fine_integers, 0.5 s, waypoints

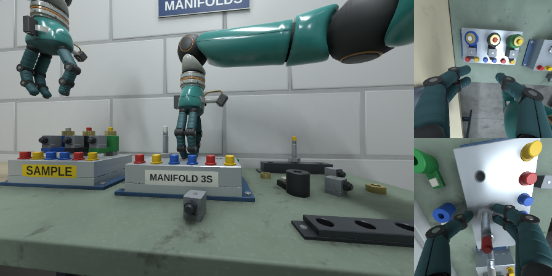R 507 77 75, 0 0 -100, -100 9 0, 34, tips 0 -26 145, 12 25 147, -12 25 146. L 463 397 217, 1 -1 -100, 0 -100 1, 44, tips 0 32 146, 12 -30 147, -12 -30 147. Base. Head 6 0. Camera 183 9 106, 99 10 0, 10 -99 0
50683,7749,7498,-21189,23191,95,3409,0,-2601,14522,1151,2509,14666,-1152,2527,14649,46258,39720,21745,31363,1,90,4439,0,3171,14569,1152,-2978,14684,-1151,-2979,14684,0,0,0,1028,16

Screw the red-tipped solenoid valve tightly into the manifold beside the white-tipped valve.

50663,7948,7498,-29540,10658,72,2474,0,-2201,14522,1152,2010,14665,-1151,2027,14649,46267,39808,21812,31412,10,23,4483,0,3203,14599,1152,-3031,14681,-1152,-3031,14681,-29,-13,0,1028,1
